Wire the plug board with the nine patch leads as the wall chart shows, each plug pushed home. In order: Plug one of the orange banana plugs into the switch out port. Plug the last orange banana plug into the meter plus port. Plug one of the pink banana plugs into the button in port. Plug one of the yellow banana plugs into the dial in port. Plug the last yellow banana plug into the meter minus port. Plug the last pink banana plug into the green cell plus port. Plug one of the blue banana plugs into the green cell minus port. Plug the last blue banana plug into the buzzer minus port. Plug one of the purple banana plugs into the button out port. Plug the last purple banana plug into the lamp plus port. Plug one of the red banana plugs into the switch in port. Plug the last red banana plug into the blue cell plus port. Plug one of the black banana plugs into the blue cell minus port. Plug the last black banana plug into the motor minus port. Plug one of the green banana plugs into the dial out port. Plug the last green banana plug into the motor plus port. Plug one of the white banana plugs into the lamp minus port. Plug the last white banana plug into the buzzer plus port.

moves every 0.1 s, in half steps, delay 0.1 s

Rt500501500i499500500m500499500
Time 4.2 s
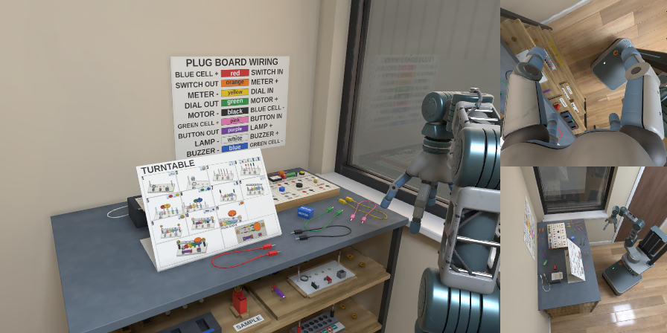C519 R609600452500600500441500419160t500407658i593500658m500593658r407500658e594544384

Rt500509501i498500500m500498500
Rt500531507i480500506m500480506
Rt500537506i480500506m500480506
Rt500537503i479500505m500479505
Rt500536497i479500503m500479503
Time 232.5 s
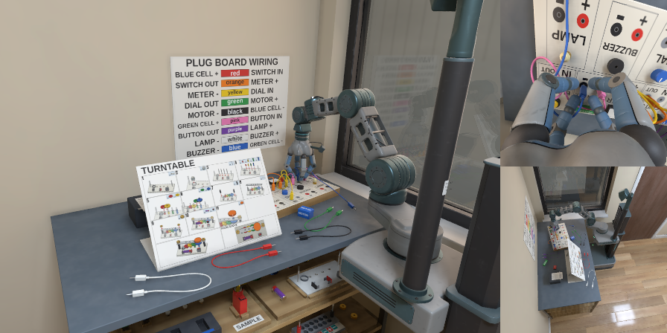C519 R556637615500600500401500489031t500475658i525500658m500525658r477500657e590550556

Rm500495500r504500501
Rt500505500i495500500m500495500r505500500
Rt500505500i494500500m500494500r505500500
Rt500505500i495500500m500495500r505500500
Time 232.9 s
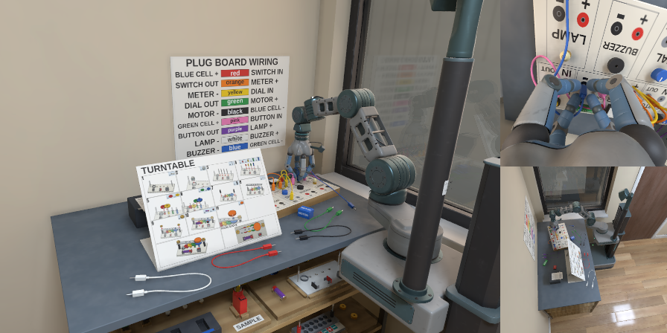C519 R555637615500600500401500489020t500481658i520500658m500520658r481500658e590550556

Rt500505500i494500500m500494500r500500499
Rt500505500i494500500m500494500r499500500
Rt500505500i494500500m500499500
Rt500500499i494500500m500500499
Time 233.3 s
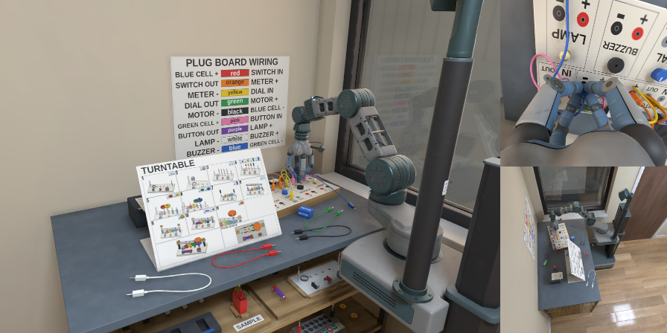C519 R555637615500600500401500489011t500486658i514500658m500516659r482500658e590550556

Rt500508496i489500494m500487493r511500495
Rt500520488i472500480m500468480r529500482
Rt500524485i466500473m500462474r535500476
Ri467500475
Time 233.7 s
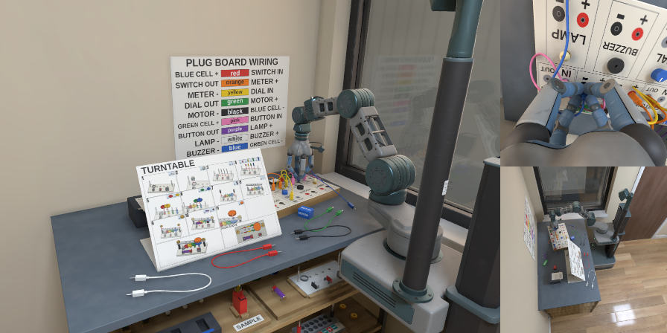C519 R555637615500600500401500489006t500489657i510500657m500514657r485500657e590550556

Rt500523485i467500474
Ri466500474m500463473r534500476
Ri466500473m500462472r535500475
R500500500t500524484i465500472m500461471r535500474
Ri464500471m500461470r536500473
Rt500525483i463500470m500460469r537500472
Rt500526482i463500469
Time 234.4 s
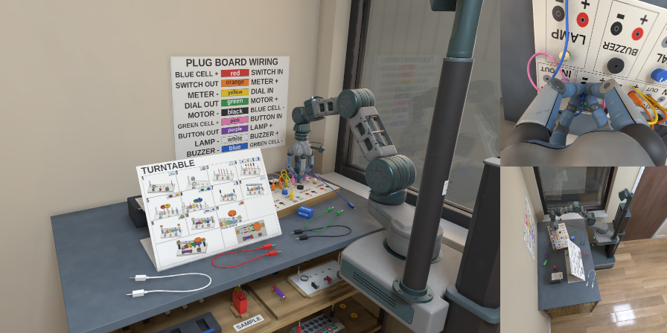C519 R555637615500600500401500489005t500489656i510500657m500514657r485500656e590550556

Ri462500468m500459468r538500471
Rt500527481i462500467m500458466r539500469
Ri461500467
Ri460500466m500457465r540500468
Rt500528480i460500465m500456464r541500467
Rt500529479i459500463m500455462r542500465
R500504500t500529478i458500462m500455461
R501508497r542500464
R501512497
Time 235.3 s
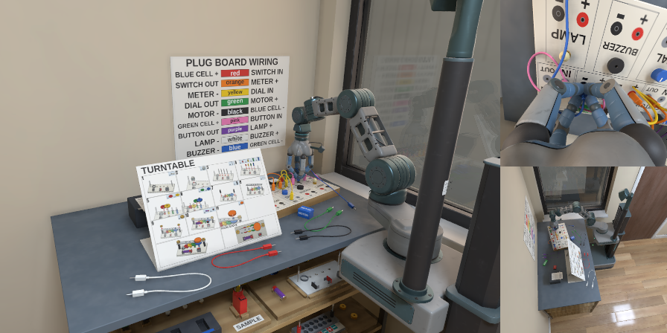C519 R555637615500600500401500489005t500489656i510500657m500513657r486500656e590550556

R501514497
R502518499
R502520499
R502522499
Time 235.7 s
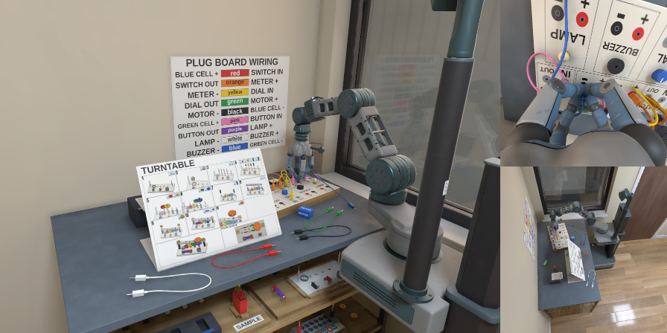C519 R555638615499600501401499489005t500490656i510500657m500513657r486500656e590550556

R502526499
hold
hold
hold
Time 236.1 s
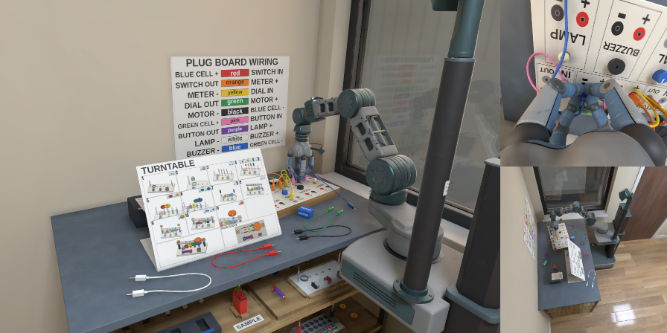C519 R556638615499600501401499489005t500490656i510500657m500513657r486500656e590550556

hold
R499514498t500529479r541500465
R499512498t500520487i469500475m500466474r532500477
R500510500t500501496i493500492m500490491r510500493
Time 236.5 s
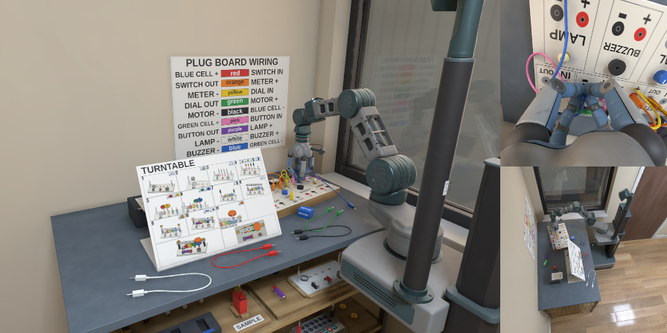C519 R556639615499600501401499489005t500490656i510500657m500513657r486500656e590550556

R500506500t500488501i512500500m500509500r492500501
R499504498t500486502i515500501m500512501r489500502
R499500498t500485503i516500502m500513502r488500502
Rt500494502i509500502m500511502r489500502
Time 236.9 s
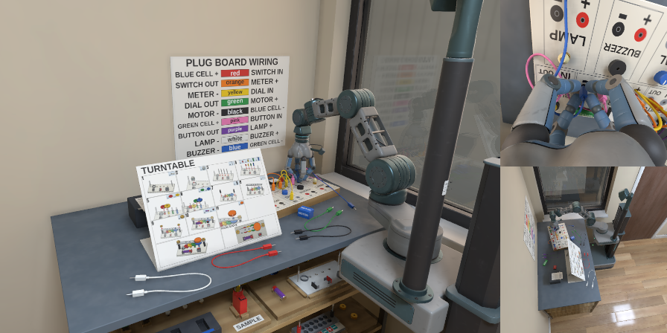C519 R556639615499600500401499489023t500478657i520500657m500520656r481500656e590550556

Rt500499500i502500500m500509501r491500501
R496498501t500502500i499500500r491500502
R496494501m500507502
R496486501t500501499m500505501r495500501
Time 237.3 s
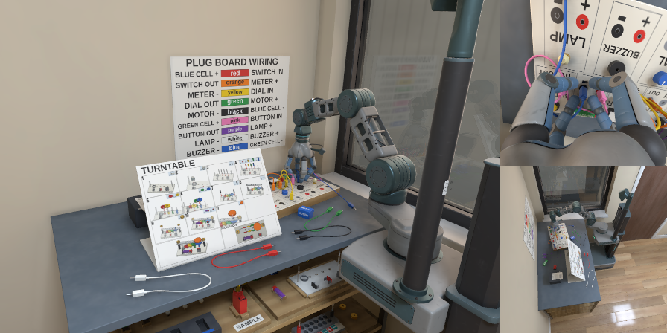C519 R556639615500600500401500489030t500475658i526500657m500524656r476500656e590550556

R497476503t500501500m500502502r498500502
R497460503
R497444503
R498422501m500500501
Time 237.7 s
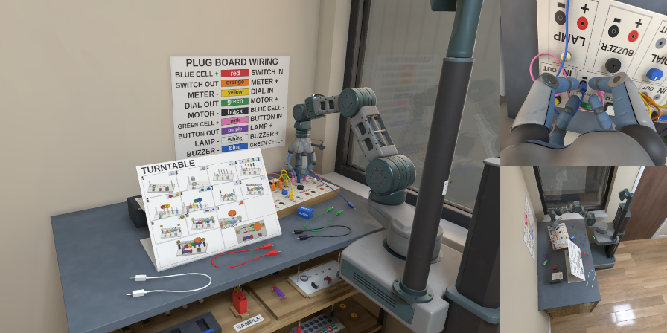C519 R556633615500600500401500489031t500476658i525500657m500526658r476500657e590549555

R500404500t500499500m500498500r498500501
R500398500m500498499
R501404502r501500499
R500428500
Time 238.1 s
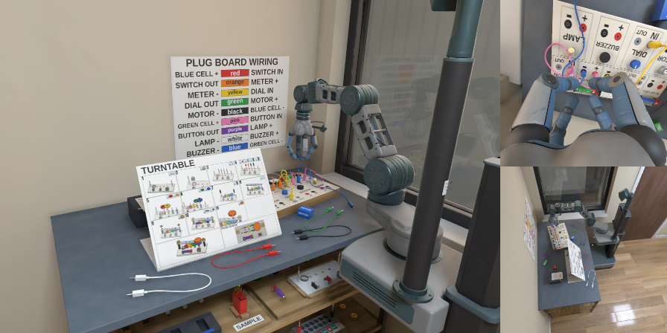C519 R556613615499600500401499489031t500475658i525500657m500525658r474500658e591546552

R502454499
R500478500
hold
R500500500
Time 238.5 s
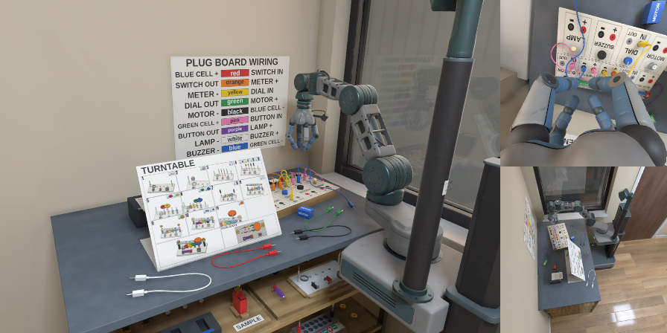C519 R556604615500600500401500489030t500475658i525500657m500524657r475500657e591546552

hold
hold
R514502486494502496500t500498500i502500500m500502500r498500500
R534504471487504492500e520498501
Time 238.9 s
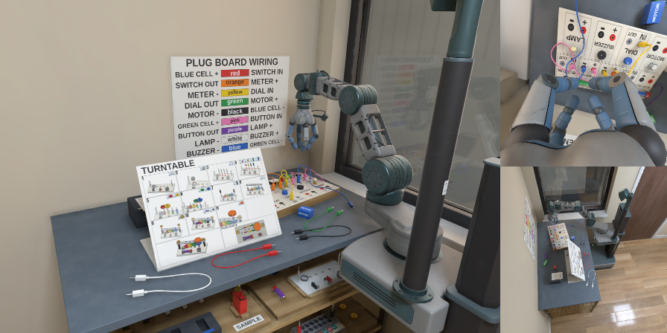C519 R556604615500600500401500489030t500475658i525500657m500525657r475500657e591546552

R555506453480508486500
R575508441474510480500
R584510432472510474500
R586510425471508472500
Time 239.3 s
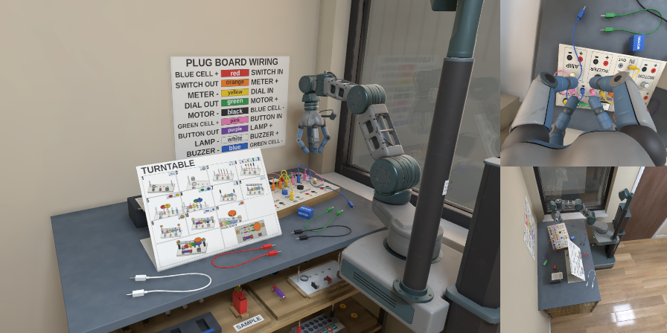C519 R569606604511598484401510494034t500473658i527500657m500526657r473500657e597546552

R589512423472506470500
R590518425472506470500
R583538430472506470500
R575560437473506472500
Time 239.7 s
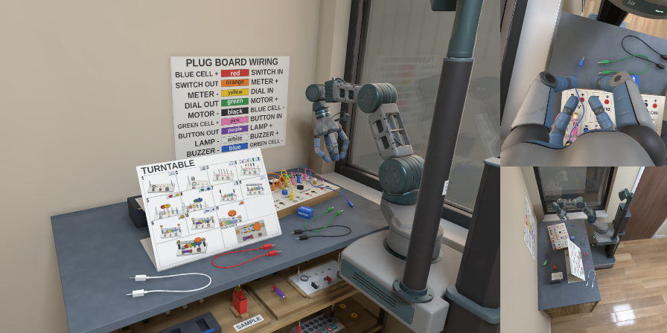C519 R588609588530589466405530495034t500473658i527500657m500526657r473500657e606544551

R559586451473504473500
R543602465476504475500
R529604475482506481500
R522592479490508489500
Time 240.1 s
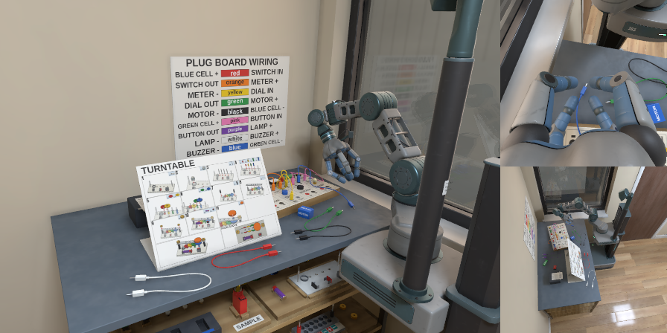C519 R599627578545574450412547491034t500473658i527500657m500526657r473500657e610552558

R516570486494506496500
R506548494
R500524500
R500508500
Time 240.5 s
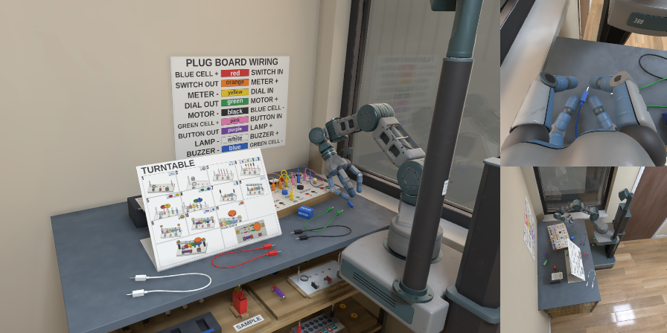C519 R602640575546570446414550492034t500473658i527500657m500526657r473500657e611563563

R500500500
hold
R500502500500502500500
R504514499500512500500
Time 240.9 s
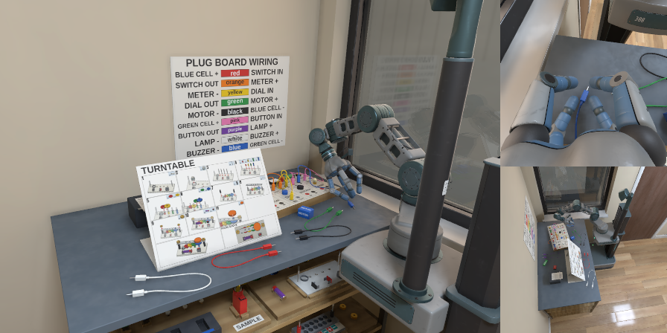C519 R602640575545571446413550493034t500473658i527500657m500526657r473500657e611564563

R507528495500518500500
R507534495499514498500
R504530499
R498518501
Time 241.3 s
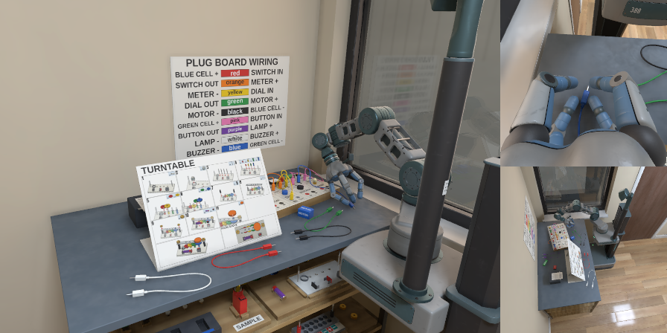C519 R603646575541570441414550501034t500473658i527500657m500526657r473500657e613566565

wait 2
Rr499500501
Rt500501500
Rt500505498i493500497m500494498r506500498
R499502503t500512495i483500493m500484493r515500493
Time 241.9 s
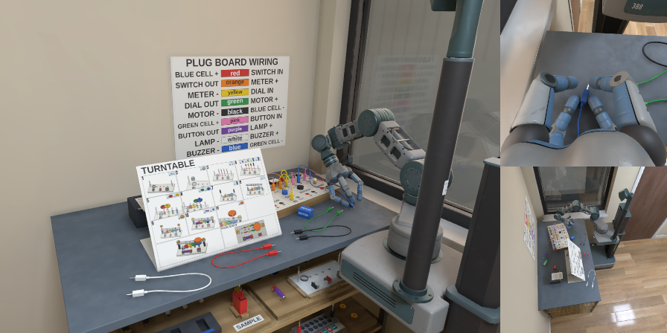C519 R603647575541570442414550501033t500474658i527500657m500525657r475500657e613568566

Rt500517492i475500488m500476488r524500488
Rt500512495i482500491m500482491r518500491
Rt500491505i512500506m500508504r493500504
Rt500488506m500510504r491500504
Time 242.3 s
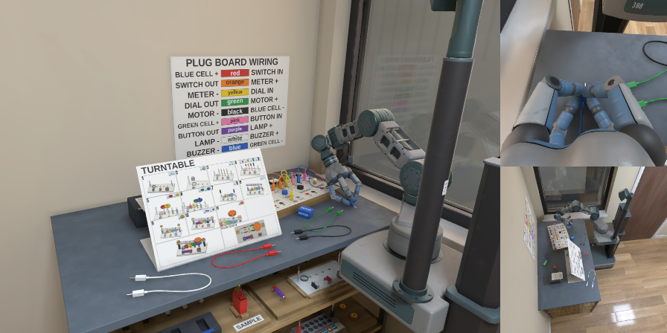C519 R603648575541570442414550501011t500488651i508500649m500518654r482500654e613568566

Ri515500507m500510504r491500504
Rt500496501m500505502r495500502
Rt500505501i496500501m500492501r508500501
Rt500506500m500488497r513500497
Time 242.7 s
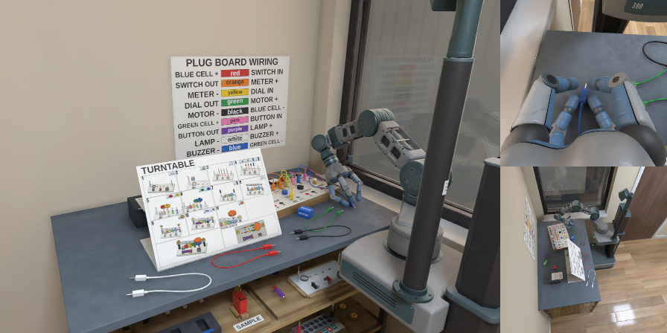C519 R603647575541570442414550501029t500476657i524500657m500524657r476500658e613568566

hold
Ri497500500r508500497
Rm500494497r506501497
Rr506501497
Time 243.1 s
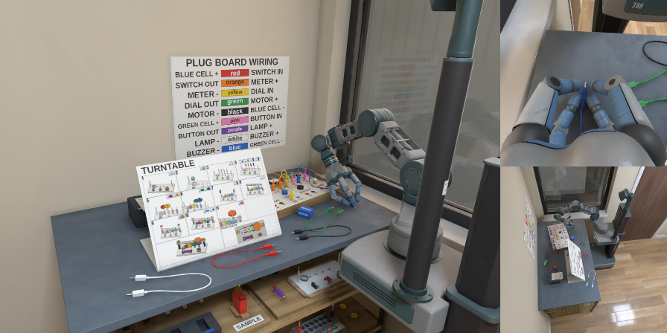C519 R603648575541570442414550501018t500482657i518500658m500519657r481500658e613568566

Rr506501497
hold
Rr506501498
hold
hold
